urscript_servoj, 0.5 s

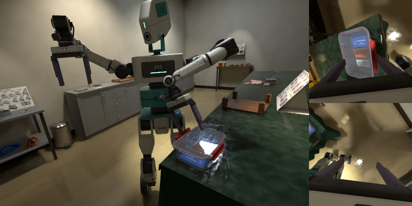R joints -3 119 27 100 -56 105 -157, 347 -412 377, 0 0 -100, 0 -100 0, 128. L joints 108 18 -116 118 79 -87 55, 421 134 117, 32 34 -88, -62 -63 -47, 120. Torso joints 327. Base. Camera 1052 -18 464, -95 -2 -30, 0 100 -8
servoj([-0.0506, 2.0744, 0.4693, 1.7534, -0.9802, 1.8303, -2.7432]) # right
rq_move(0) # right
servoj([1.8782, 0.3102, -2.0307, 2.0549, 1.3781, -1.5122, 0.9526]) # left
rq_move(15) # left
set_torso([0.327])
set_base([0.000, 0.000, 0.0000])

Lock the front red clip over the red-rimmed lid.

servoj([-0.0491, 2.0748, 0.4696, 1.7505, -0.9800, 1.8333, -2.7453]) # right
servoj([1.8812, 0.5032, -1.9756, 1.9932, 1.5083, -1.4006, 0.6861]) # left
set_torso([0.326])
set_base([0.000, 0.000, -0.0002])
